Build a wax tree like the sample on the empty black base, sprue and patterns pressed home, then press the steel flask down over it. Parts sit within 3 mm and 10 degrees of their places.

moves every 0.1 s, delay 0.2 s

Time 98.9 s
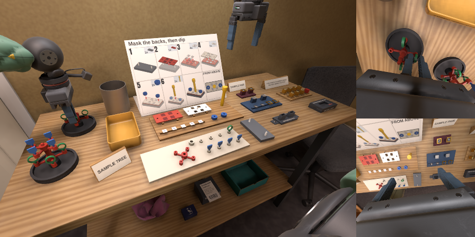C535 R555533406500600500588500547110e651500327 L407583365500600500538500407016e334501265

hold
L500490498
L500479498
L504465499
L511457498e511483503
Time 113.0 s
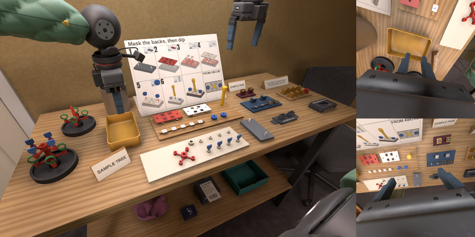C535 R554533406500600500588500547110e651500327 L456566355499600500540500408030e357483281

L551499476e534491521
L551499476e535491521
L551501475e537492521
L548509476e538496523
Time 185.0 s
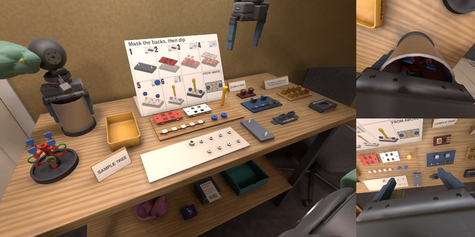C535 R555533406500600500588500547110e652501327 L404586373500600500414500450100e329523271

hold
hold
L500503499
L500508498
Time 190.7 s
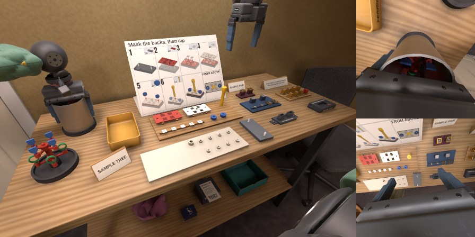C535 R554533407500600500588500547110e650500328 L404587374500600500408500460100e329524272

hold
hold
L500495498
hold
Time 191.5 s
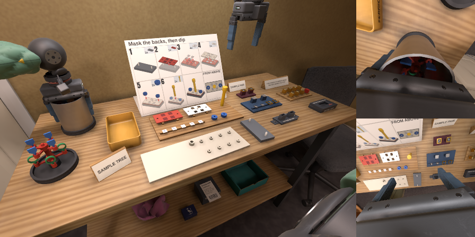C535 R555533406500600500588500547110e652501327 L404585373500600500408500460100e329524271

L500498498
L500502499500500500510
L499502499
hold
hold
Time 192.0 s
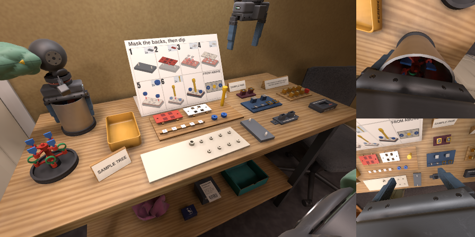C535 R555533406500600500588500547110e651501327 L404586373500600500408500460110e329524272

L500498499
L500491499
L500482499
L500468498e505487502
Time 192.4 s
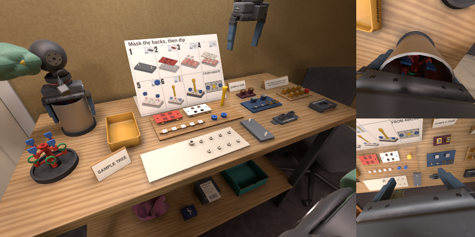C535 R555533406500600500588500547110e651501327 L404586373500600500408500460110e329524272

L500457498e506482501
L500451498e507480501
L500453496e507481500
L503458485e503483494
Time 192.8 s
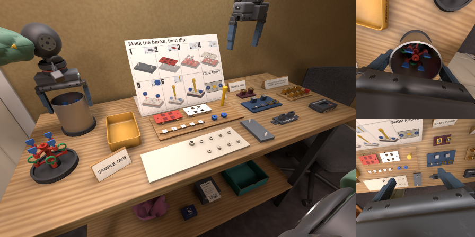C535 R555533406500600500588500547110e651501327 L404574373500600500408500460110e330518270

L506466472e498487488
L507474460e493490481
L508484456e491494479
L509489457e492496481
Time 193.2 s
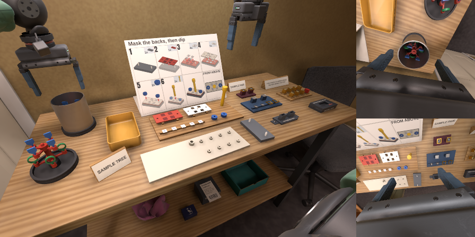C535 R555533406500600500588500547110e651501327 L406555365500600500408500460110e329509263

L507492464
L505495474
L503497484
L502498492
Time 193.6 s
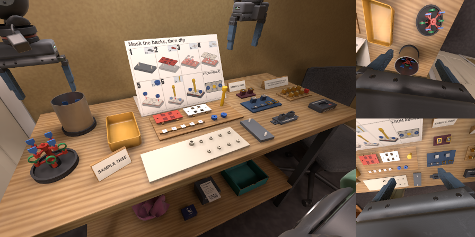C535 R555533406500600500588500547110e651501327 L409551349500600501408500460110e325507255

hold
hold
hold
hold
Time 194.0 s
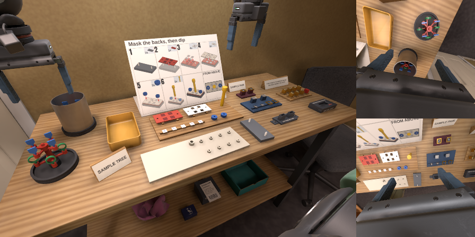C535 R555533406500600500588500547110e651501327 L410550347500600500408500460110e325507254

hold
hold
hold
hold
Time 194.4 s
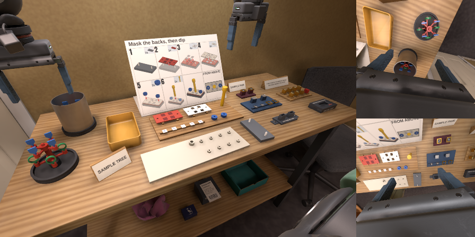C535 R555533406500600500588500547110e651501327 L410550347500600500408500460110e325507254

hold
hold
hold
hold
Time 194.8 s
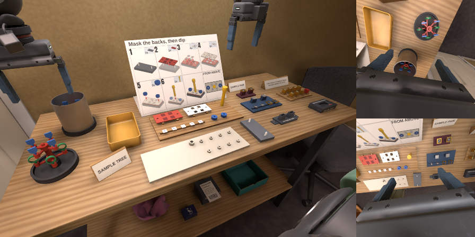C535 R555533406500600500588500547110e651501327 L410550347500600500408500460110e325507254

done
